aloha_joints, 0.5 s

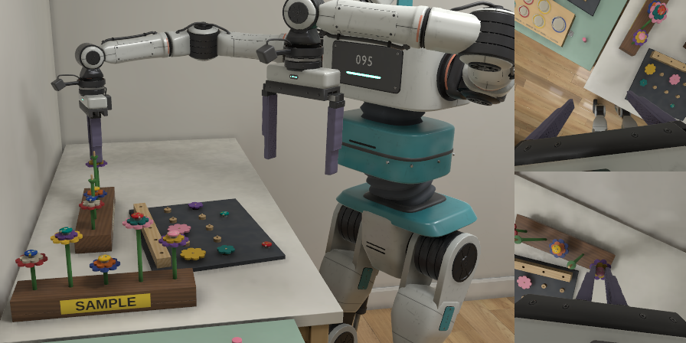R joints 98 53 -109 44 103 -84 3, 545 -547 141, 1 0 -100, -23 -97 0, 21. L joints 113 33 -96 95 -71 95 -108, 459 138 281, 0 0 -100, 17 -99 0, 128. Torso joints 380. Camera 1198 937 602, -60 -74 -30, -78 62 1
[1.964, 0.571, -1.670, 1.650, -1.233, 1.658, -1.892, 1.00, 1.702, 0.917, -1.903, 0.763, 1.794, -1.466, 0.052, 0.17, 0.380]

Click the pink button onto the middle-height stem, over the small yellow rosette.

[1.964, 0.571, -1.670, 1.650, -1.233, 1.658, -1.891, 1.00, 1.712, 0.914, -1.903, 0.756, 1.790, -1.485, 0.049, 0.10, 0.380]
